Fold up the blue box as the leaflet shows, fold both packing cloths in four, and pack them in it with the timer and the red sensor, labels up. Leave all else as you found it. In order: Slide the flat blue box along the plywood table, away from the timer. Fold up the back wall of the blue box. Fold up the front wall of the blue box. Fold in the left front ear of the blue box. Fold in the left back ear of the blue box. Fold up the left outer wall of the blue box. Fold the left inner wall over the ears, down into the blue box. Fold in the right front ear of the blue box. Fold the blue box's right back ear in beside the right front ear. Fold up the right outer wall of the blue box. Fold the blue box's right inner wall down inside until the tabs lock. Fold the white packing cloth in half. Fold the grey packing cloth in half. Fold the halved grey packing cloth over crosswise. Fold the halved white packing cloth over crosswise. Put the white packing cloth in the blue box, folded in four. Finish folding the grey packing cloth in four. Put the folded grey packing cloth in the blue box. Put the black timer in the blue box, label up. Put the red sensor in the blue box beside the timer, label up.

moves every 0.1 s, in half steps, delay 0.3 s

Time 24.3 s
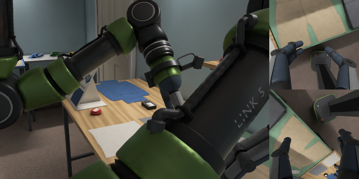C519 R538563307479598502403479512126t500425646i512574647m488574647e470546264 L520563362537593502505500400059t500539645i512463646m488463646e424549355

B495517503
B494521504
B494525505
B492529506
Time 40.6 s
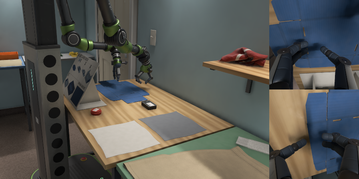C519 R514628646481598490413479455037t500473629i512527631m488527631e468538574 L466623664500600500530500405033t500526645i512476647m488476647e391548632

hold
R501498498 L501500498
hold
hold
L500498500
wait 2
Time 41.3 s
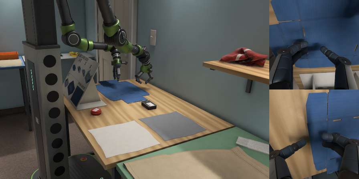C519 R515628646482598491413479455037t500473629i512527631m488527631e468538574 L467623664500600500530500405033t500526645i512476647m488476647e391548632

hold
R497506498 L498508496
R495512496 L496516495
R494518495 L495524494
R494518495 L495526494
R494520495 L496526495
R494520495 L498526496
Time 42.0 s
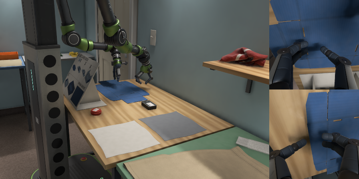C519 R514629646481598491413479455037t500473629i512527631m488527631e468538575 L466625663500600500530500405033t500526645i512476647m488476647e392548632

R495520496 L498526496
R497520498 L498526499
R498520499 L498526499
R498518499 L498524499
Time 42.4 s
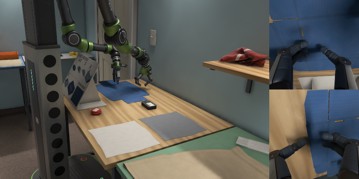C519 R513633646482598490413479455037t500473629i512527631m488527631e469537576 L466630663500600500530500405033t500526645i512476647m488476647e392548633

R500512497 L498516499
hold
hold
hold
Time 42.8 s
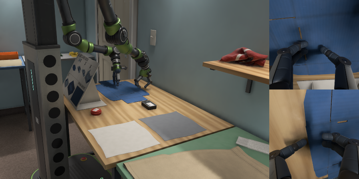C519 R513637646481598491413479455037t500473629i512527631m488527631e470536578 L466634663500600500530500405033t500526645i512476647m488476647e394548634

R498500499 L500502497
R498502499 L500504497
R498504499 L500506497
R497506498 L500506500
hold
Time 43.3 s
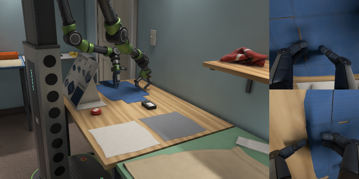C519 R513637646481598491413479455037t500473629i512527631m488527631e470535579 L466635663500600500530500405033t500526645i512476647m488476647e394547634

hold
hold
hold
R500500497 L500502497
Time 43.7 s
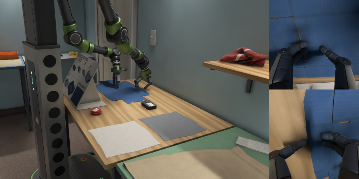C519 R513638646482598491413479455037t500473629i512527631m488527631e471535579 L466636663500600500530500405033t500526645i512476647m488476647e394547634

R500504497 L500506497
hold
hold
hold
R497500498 L498506499
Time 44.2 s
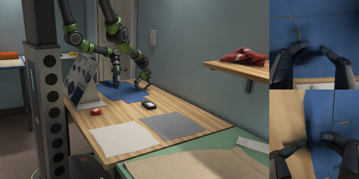C519 R513639646482598491413479455037t500473629i512527631m488527631e471534580 L466636663500600500530500405033t500526645i512476647m488476646e394547634

R495502496 L498508499
R491502495
R491500495
R489498494
R492498494 Lt500499501
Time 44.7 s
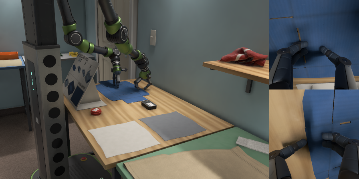C519 R512639645482598491413479455037t500473629i512527631m488527631e471535579 L466636663500600500530500405033t500526645i512476646m488476646e395547635

R494498495
hold
hold
R498500499
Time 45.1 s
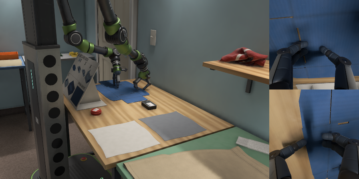C519 R511639644482598491413479455037t500473629i512527631m488527631e469536578 L466636663500600500530500405033t500525645i512475646m488475646e395547635

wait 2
R497500498
R494500498
R492500497
R491502495
Rt500502500
Lt500501500m500500501
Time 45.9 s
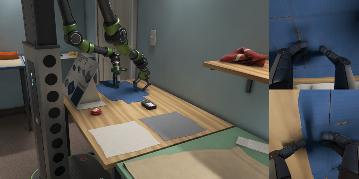C519 R510639644482598491413480455038t500471630i512527631m488527631e469537577 L466636663500600500530499405033t500525646i512475647m488475646e395547635

hold
Rt500504500
hold
Rt500505500
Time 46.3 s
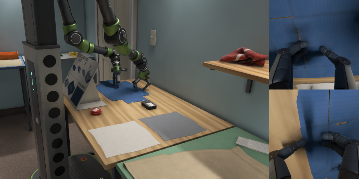C519 R510639644482598491413480455039t500470630i512527631m488527631e468537576 L466636663500600500530500405033t500526645i512476646m488476647e395547635

R494502495t500505499
R494498495t500506499
R492494497
R492492497t500506498
R494490498 Li500499501
R494490498t500505498 Lm500499501
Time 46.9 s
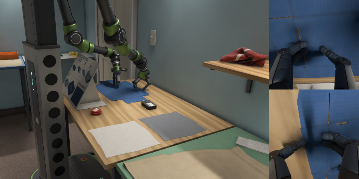C519 R510639644482598491413480455038t500472630i512527631m488527631e468537576 L466636663500600500530500405033t500526645i512476646m488476647e395547635

R498488499t500499500 Lt500500501
R498488499t500497501
R500488497
R498488499
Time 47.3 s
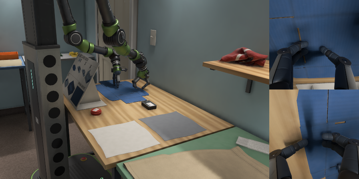C519 R509637644482598491413479455033t500476629i512527631m488527631e467538574 L466636663500600500530500405032t500526645i512476647m488476647e395547635

R498490499t500499500
Rt500499500 Li500498500
Lm500499500
hold
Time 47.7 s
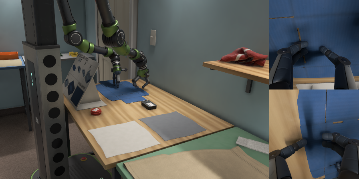C519 R509635643482598491413479455036t500473629i512527631m488527631e466539573 L466636663500600500530500405032t500525646i512476647m488476647e395547635

Lt500501500
hold
L498510499
R501500508 Lm500499501
R501498518499500502500 L498512499i500499501
R502498524498500503500 L498514499
R499498524 L498516499
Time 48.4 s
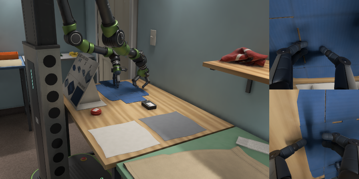C519 R509635644482598491413479455037t500473630i512527631m488527631e466539573 L466636663500600500530500405033t500525645i512475646m488476646e395547635

R499500522498500503500 L498518499
R499502522 L498520499m500498501
R498508519 L498522499
R498514519 L498524499t500501501
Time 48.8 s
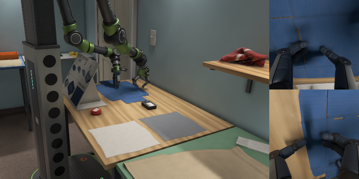C519 R509635647480597490413478455037t500473630i512527631m488527631e469535579 L466636663500600500530500405033t500526645i512475646m488476646e395547635

R496520512
R496522505
R494516498
R494508498502500501500
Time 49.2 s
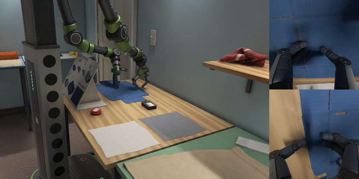C519 R508636650479597489414477455037t500473630i512527631m488527631e472530586 L466637663500600500530500405033t500526645i512475646m488476646e395547635

R492504497 Lm500498502
R492502497
R492502497 Lt500501502
R492502497
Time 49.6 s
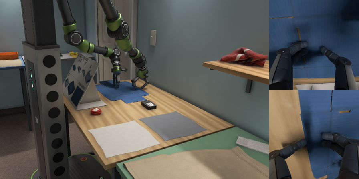C519 R507639651479597489414477455037t500473630i512527631m488527631e472530587 L466637663500600500530500405033t500526645i512475646m488476646e395547635

R491502495
R491502495 Lm500498502
R489502494t500504499
R489504494
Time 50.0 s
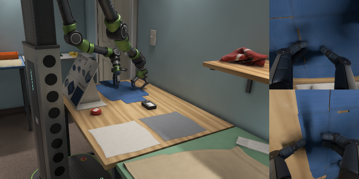C519 R506639650479597490414477455039t500470630i512527631m488527631e471532585 L466636663500600500530500405033t500525645i512475646m488475646e395547635

Rt500507499 Lt500502501
Rt500508498
Rt500509498 Li500500501
Rt500510497
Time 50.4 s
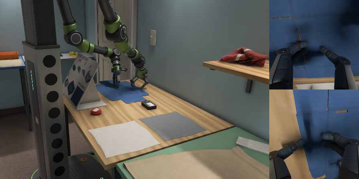C519 R506639650480597490414477455042t500467631i512527631m488527631e469533583 L466636663500600500530500405033t500525646i512475647m488475647e395547635

Rt500511497 Lt500502501
Rt500512496
Rt500513496
Rt500514496
Rt500514495
Rt500515495
R489504494 Lm500497502
Rt500515494
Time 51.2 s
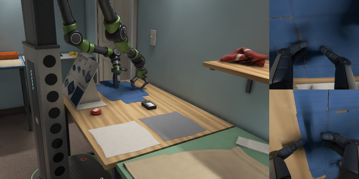C519 R506639650480597490413477455041t500469631i512527631m488527631e470533583 L466636663500600500530500405033t500526645i512476647m488476647e395547635

R489502494t500516494
R489500494
R488500493t500516494
R488498493t500516493
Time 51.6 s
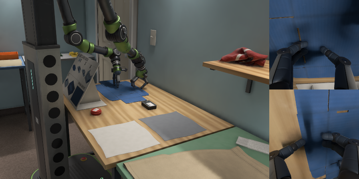C519 R506638650480597490413477455040t500469630i512527631m488527631e469533583 L466636663500600500530500405033t500525645i512476647m488476647e395547635

R488498496t500516493
R497492500t500496502 Lt500502502
R502494501t500489505 Lm500496502
R502494501t500489505 Li500498501
